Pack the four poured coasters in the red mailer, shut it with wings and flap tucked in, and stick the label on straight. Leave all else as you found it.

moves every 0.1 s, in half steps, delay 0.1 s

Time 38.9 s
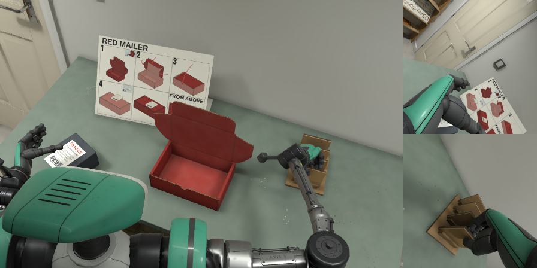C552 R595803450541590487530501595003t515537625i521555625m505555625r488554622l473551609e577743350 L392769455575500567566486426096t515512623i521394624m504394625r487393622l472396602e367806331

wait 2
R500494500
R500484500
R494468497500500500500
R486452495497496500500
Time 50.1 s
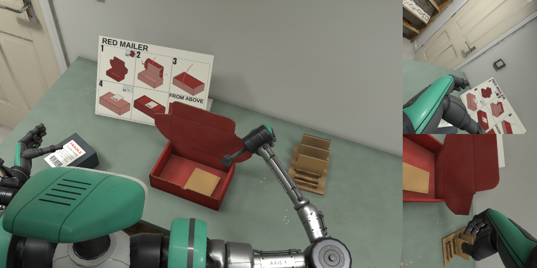C552 R559773444551586498475516596024t515527625i521566626m504566625r487567621l472569609e577742348 L392769455575500567566486426096t515512623i521394624m504394625r487393622l472396602e367807331

R519506506
R504502501501502499500
hold
hold
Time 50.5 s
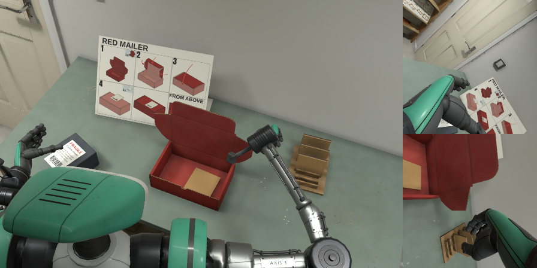C552 R561774445551586498478515596024t515527625i521566626m504566625r487567621l472569609e577743348 L392769455575500567566486426096t515512623i521394624m504394625r487393622l472396602e367807331

hold
R503498500
R511498499503502500500
R525496499504508501500
R544494499506514500500
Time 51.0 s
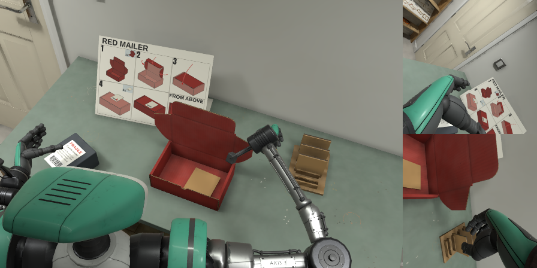C552 R562774445551586498479514597024t515527625i521566626m504566625r487567621l472569609e577743347 L392769455575500567566486426096t515512623i521394624m504394625r487393622l472396602e367807331

R561492501507518498500
R574494499508522500500
R583500495510526501500e495536490
R587506493510528501500e494548492
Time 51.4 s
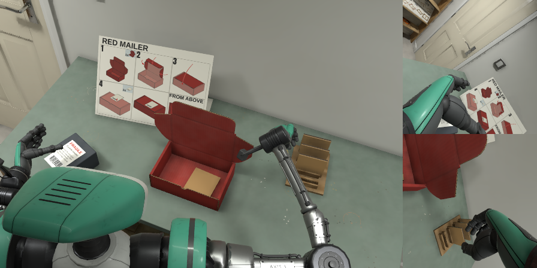C552 R574773445551586496491509599024t515527625i521566626m504566625r487567621l472569609e577747345 L392769455575500567566486426096t515512623i521394624m504394625r487393622l472396602e367807331

R585514496510528504500e492554500
R576524499509526505500e489556506
R567530504507524504500e487556515
R554534512504522504500e484556526
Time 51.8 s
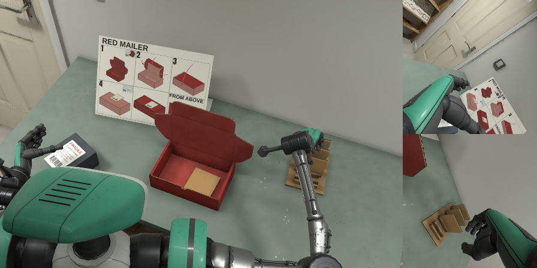C552 R591775444547588492511503599024t515527625i521566626m504566625r487567621l472569609e576758345 L392769455575500567566486426096t515512623i521394624m504394625r487393622l472396602e367806331

R539538519503520506500e480556536
R524538527504516504500e479550543
R512534535503512503500e478542548
R499528540501508501500e480534549
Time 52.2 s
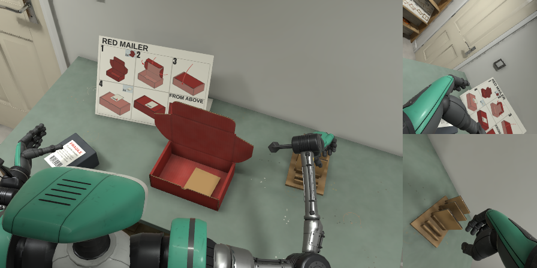C552 R600783448542590489525500597024t515527625i521566626m504566625r487567621l472569609e572769352 L392769455575500567566486426096t515512623i521394624m504394625r487393622l472396602e367806331

R492518541501504501500e481524548
R489514539500502500500e481518542
R489508533e483512536
R490504523501502499500e488508525
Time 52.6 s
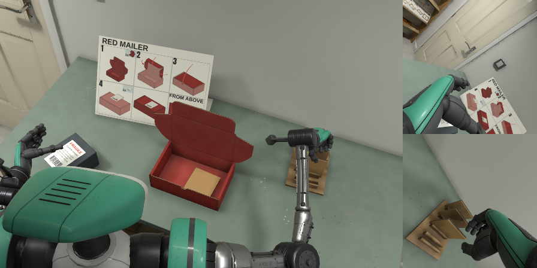C552 R599788457540591487530501596024t515527625i521566626m504566625r487567621l472569609e567774362 L392769456574500567566486426096t515512623i521394624m504394625r487393622l472396602e367806331

R492502515
hold
hold
hold
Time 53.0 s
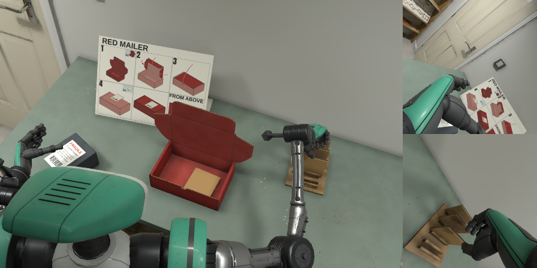C552 R598788460540591487531500595024t515527625i521566626m504566625r487567621l472569609e566775366 L392769455575500567566486426096t515512623i521394624m504394625r487393622l472396602e367806330

R501516501
R504534501
R506554503500498500500
R506560503
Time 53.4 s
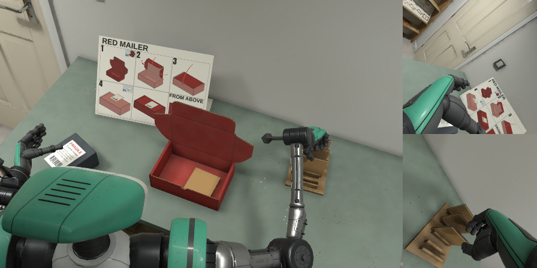C552 R598793460540591487530500595024t515527625i521566626m504566625r487567621l472569609e565776365 L392769455575500567566486426096t515512623i521394624m504394625r487393622l472396602e367806330

R504548501
R501530501
R500514500
hold
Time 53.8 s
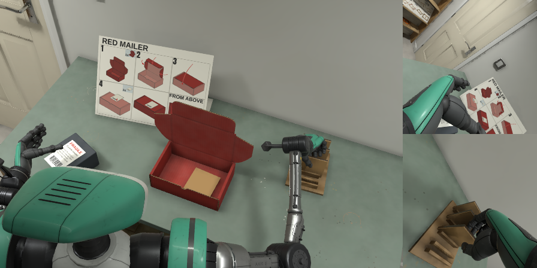C552 R599803461540591488530500596024t515527625i521566626m504566625r487567621l472569609e564780363 L392769455575500567566486426096t515512623i521394624m504394625r487393622l472396602e367806331

hold
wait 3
R500496500
hold
hold
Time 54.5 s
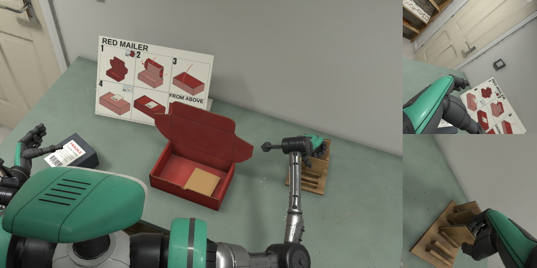C552 R599802461540591488530500596024t515527625i521566626m504566625r487567621l472569609e564780363 L392769455575500567566486426096t515512623i521394624m504394625r487393622l472396602e367806330

hold
Rt500506500i500494500m500495500r500496500l500495500
hold
Ri500494500m500495500r500496500l500495500
Rt500505500i500494500m500494500r500496500l500495500
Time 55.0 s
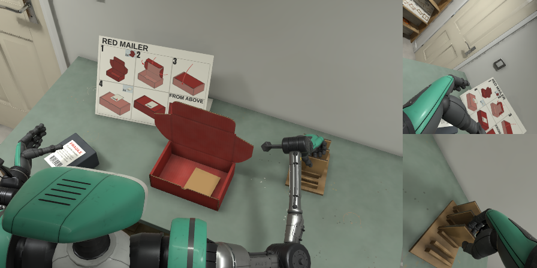C552 R599802461540591488530500596016t515531625i521562626m504563626r487564621l472565609e564780363 L392769455575500567566486426096t515512623i521394624m504394625r487393622l472396602e367806330

Rt500505500i500494500m500495500r500496500l500495500
Rt500505500i499494500m500494500r500496500l500495500
Rt500505500i499495500m500494500r500496500l500495500
Rt500500499i500499499m500494499r500496500l500495500
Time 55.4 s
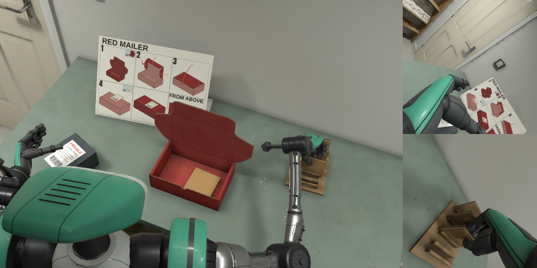C552 R599802461540591488530500596005t515535625i521556626m504556626r487559621l472558609e564780363 L392769455575500567566486426096t515512623i521394624m504394625r487393622l472396602e367806330

Rt501510497i500494498m500498499r500492500l500493500
Rt502519493i499491496m501498497r500492500
Rt503525490i499488495m501496497
R500500500r501496498
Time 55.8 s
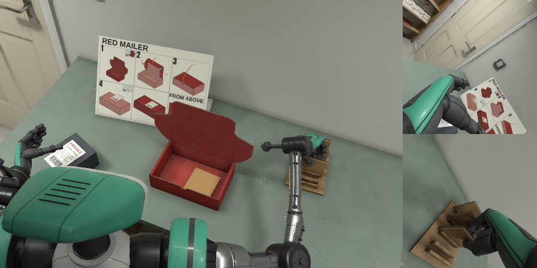C552 R599802461540591488530500596004t515536625i521554626m504555626r487553622l472552609e564780363 L392769455575500567566486426096t515512623i521394624m504394625r487393622l472396602e367806330

Ri499488495m500495498r502495498
Rt502523491
Rr501495498
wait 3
R500494500
R500484500
R496466499499498499500
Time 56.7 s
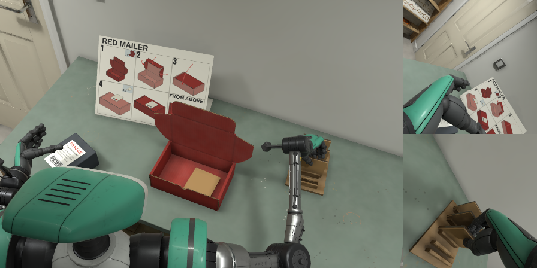C552 R599802461540591488529500596003t515537624i520554626m504554625r487553622l472551609e564780363 L392769455575500567566486426096t515512623i521394624m504394625r487393622l472396602e367806330

R484450494497496497500
R467442483494490497500
R446440473488480495500
R428444464484474494500
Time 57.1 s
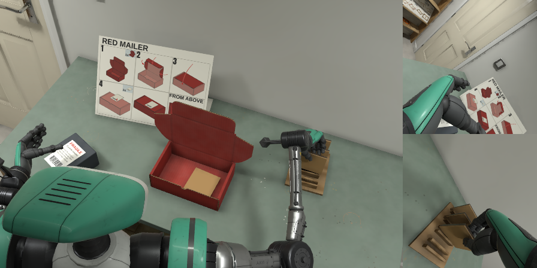C552 R594791458543589487524502597002t516537624i520555626m504554625r487552622l472551609e566776362 L392769456575500567566486426096t515512623i521394624m504394625r487393622l472396602e367806331

R414448457480470492500
R409450455478468491500
R407448456478466491500
R409452455477466493500
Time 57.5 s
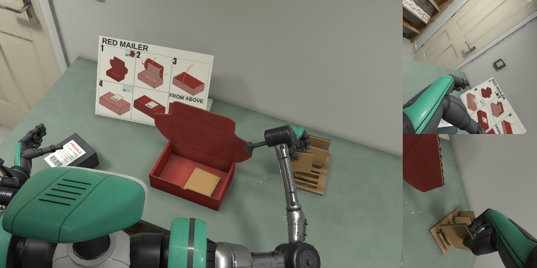C552 R579782451551585486505513599002t516537624i520556626m504554625r487551622l472551609e569773360 L392769455575500567566486426096t515512623i521394624m504394625r487393622l472396602e367806330

R412456457477466493500t500521491i500485494e516462506
R420466463478466491500e523442499
R429480468480468492500e522436496
R435496473480468492500e516448501
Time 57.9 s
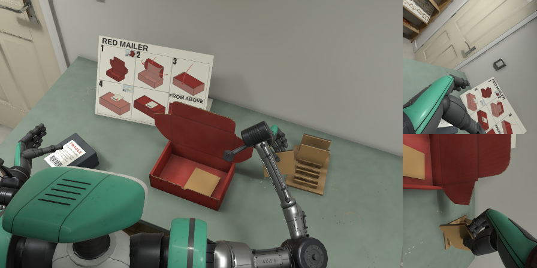C552 R561773442560579488482528594002t516537624i522555626m504554625r487552622l472551609e572765360 L392769456575500567566486426096t515512623i521394624m504394625r487393622l472396602e367806331

R441506479477468493500e509472508
R443512483477466493500e500484521
R441514487480466492500e494498527
R436518493480468492500e486510542
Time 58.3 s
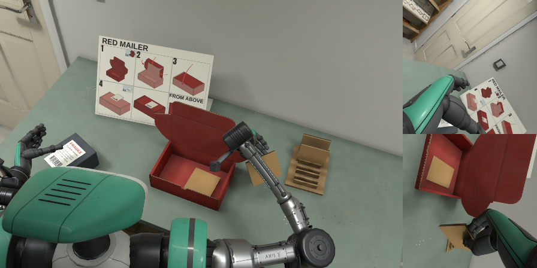C552 R547773437569572492461545580002t516537624i522555626m504554625r487552622l472551609e573757364 L392769455575500567566486426096t515512623i521394624m504394625r487393622l472396602e367807331

R427522506480468492500e479514559
R420526519478466491500e471510574
R416530529478466491500e464506578
R412532534480468492500e461494578
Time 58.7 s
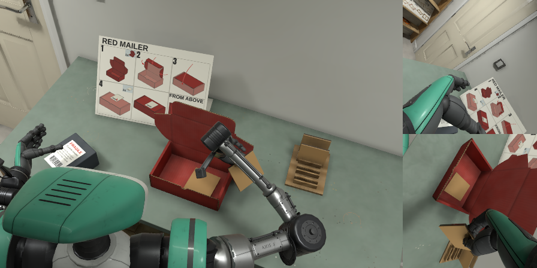C552 R532778439575567500447559561002t516537624i522555626m504554625r487552622l472551609e567760378 L392769455574500567566486426096t515512623i521394624m504394625r487393622l472396602e367806331

R411534532480468492500e457486577
R414532532481468491500e458478573
R418530531483468492500e456470566
R432524527486474495500e463468553
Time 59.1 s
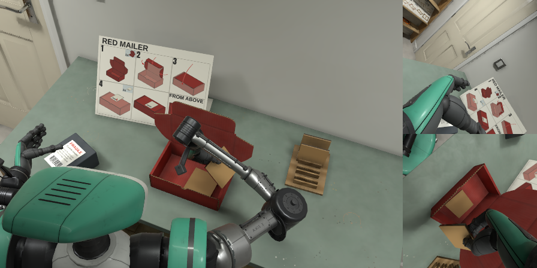C552 R516784445578562507441569541002t516537624i522555626m504554625r487552622l472551609e560757390 L392769455574500567566486426096t515512623i521394624m504394625r487393622l472396602e367806331

R451516518490480496500t499521492i498486495m500496499r501496498e472472537
R472510510494488497500e484482521
hold
hold
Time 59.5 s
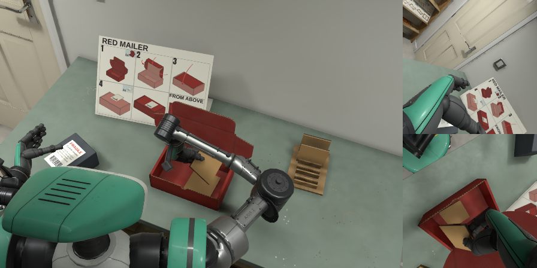C552 R505788449579560514439575526002t516537624i521556626m504554626r488551621l472551609e553751399 L392769456575500567566486426096t515512623i521394624m504394625r487393622l472396602e367806331

R500500497500500503500
hold
hold
R494528503498500493500
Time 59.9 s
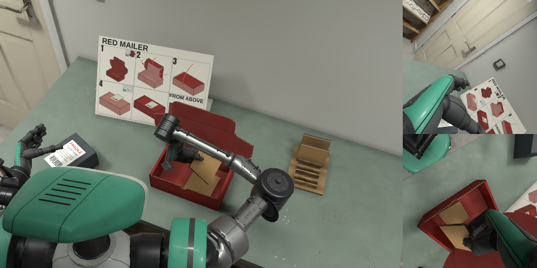C552 R505789449578561514438574525002t516537624i521555626m504554626r488551621l472551609e554751399 L392769455575500567566486426096t515512623i521394624m504394625r487393622l472396602e367806331

R490558505495500487500
R487582505492498485500
R489586506495498485500
R492568503497498489500
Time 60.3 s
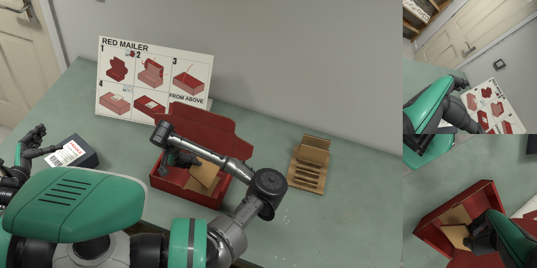C552 R503799450582556512443579523002t516537624i521555626m504554626r488551621l472551609e550755401 L392769455575500567566486426096t515512623i521394624m504394625r487393622l472396602e367806331

R494540500
R499516499
hold
hold
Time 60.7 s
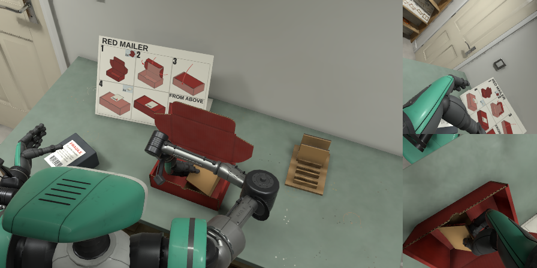C552 R502809450585552512447582521002t515537624i521555626m504554626r488552622l472551609e547759403 L392769455575500567566486426096t515512623i521394624m504394625r487393622l472396602e367806331

R500500500
hold
hold
Rt499511497i500493498m500498499r500498499
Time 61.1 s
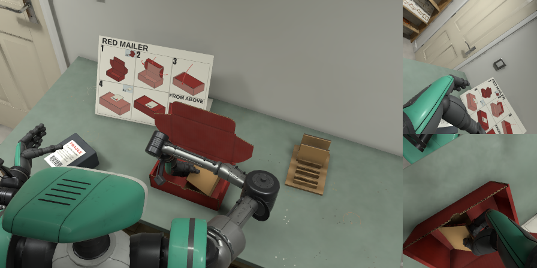C552 R502809450585552512447582521002t515537624i521555626m504554626r488552622l472551609e547759403 L392769455575500567566486426096t515512623i521394624m504394625r487393622l472396602e367806331

R500500500t501500500i500499500m500499500r500499500
Rt500499500i500501500m500501500r500501500l500501500
Rt500499500i500502500m500502500r500502500l500502500
Rt500499500i500503500m500503500r500502499l500503500
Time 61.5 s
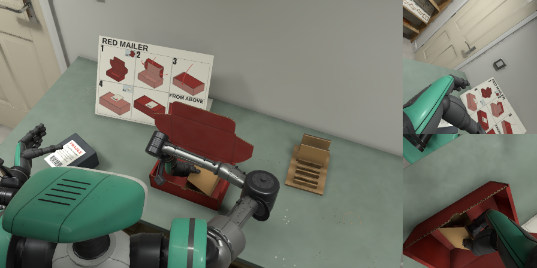C552 R502809450585552512447582521006t515534625i521556627m503555626r487554622l472551609e547759403 L392769455575500567566486426096t515512623i521394624m504394625r487393622l472396602e367806331

Rt500499499i500503500m500503500r500502499l500504500
Rt500493499i500509499m500508499r500512500l500509500
Rt500492499i500509499m500510499r500511500l500511500
Rt500495500r501511499
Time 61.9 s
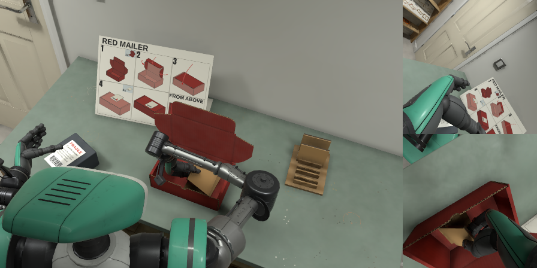C552 R502809450585552512447582521012t515532624i521560626m503559626r487559622l472556609e547759403 L392769455575500567566486426096t515512623i521394624m504394625r487393622l472396602e367806331

Rm501504500r500503500l500508500
Rm501500500
hold
Ri500499500r500499500
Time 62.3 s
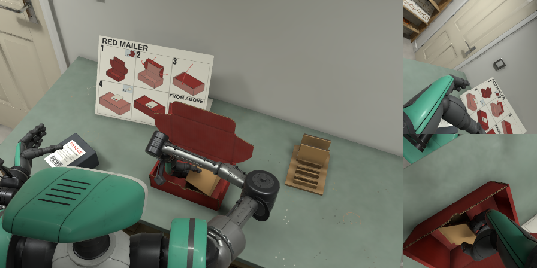C552 R502809450585552512447582521025t515527624i521567626m504568625r487568622l472567609e547759403 L392769455575500567566486426096t515512623i521394624m504394625r487393622l472396602e367806331

R497500500
R497502500
R497502500
R496504502502500504500
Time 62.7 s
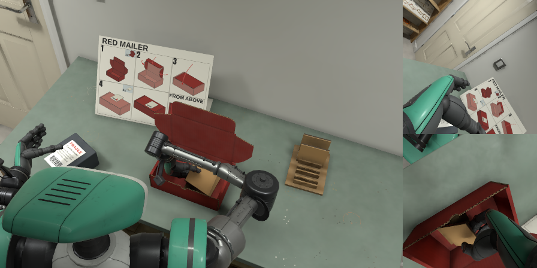C552 R502810451585552512447582521024t515527624i521566626m504567625r487568622l472568609e546760403 L392769455575500567566486426096t515512623i521394624m504394625r487393622l472396602e367806331

R490508505505500510500
R485512508508500518500
R478514510513500528500
R475504510513500533500
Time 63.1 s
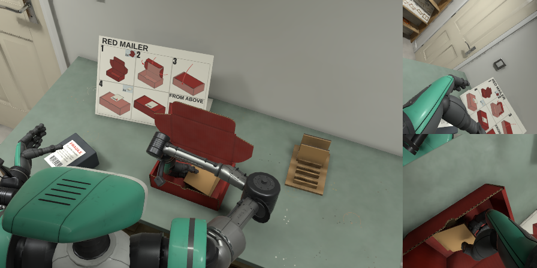C552 R499812452579559514439576524024t515527624i521566626m504567625r487567622l472568609e547761402 L392769455575500567566486426096t515512623i521394624m504394625r487393622l472396602e367806331

R478484510514500535500e530494476
R487456505514500535500
R500426500514500532500
R518410492513502528500
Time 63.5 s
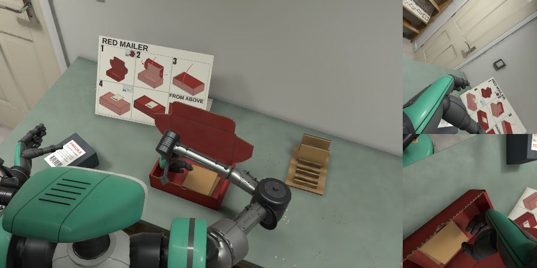C552 R494807453562575520423556531024t515527624i521566626m504567625r487567622l472568609e554760397 L392769456575500567566486426096t515512623i521394624m504394625r487393622l472396602e367806331

R536412484511508524500
R558434475511516518500
R581462468510526512500
R597482462512532508500
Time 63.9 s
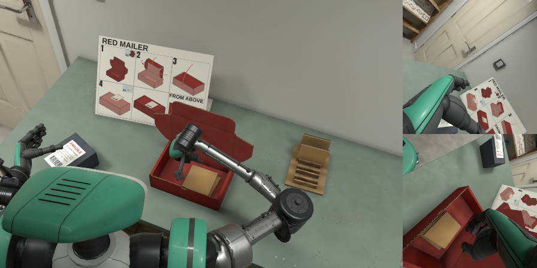C552 R506791449552583522419539544024t515527624i521566626m504567625r487567622l472568609e568753381 L392769455575500567566486426096t515512623i521394624m504394625r487393622l472396602e367806331

R606492458512534505500
R608496455510536504500
R608496455509538505500
R606496458509538505500
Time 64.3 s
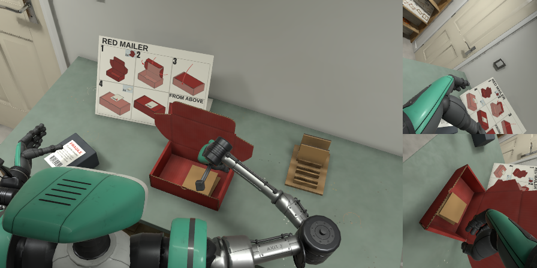C552 R528790440553583515432531567024t515527624i521566626m504567625r487567622l472568609e577744356 L392769455575500567566486426096t515512623i521394624m504394625r487393622l472396602e367806331

R607494462510536504500
R606490475510536504500
R603484494510538504500e495478444
R588480513509534505500
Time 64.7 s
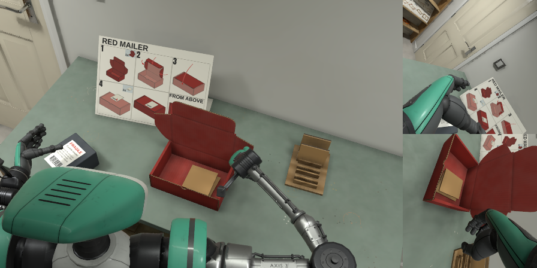C552 R548788434553584508449524583024t515527624i521566626m504567625r487567622l472568609e577735340 L392769455575500567566486426096t515512623i521394624m504394625r487393622l472396602e367806331

R566478525507526504500
R551480527506522503500
R545480530504520501500
R545482530504518501500
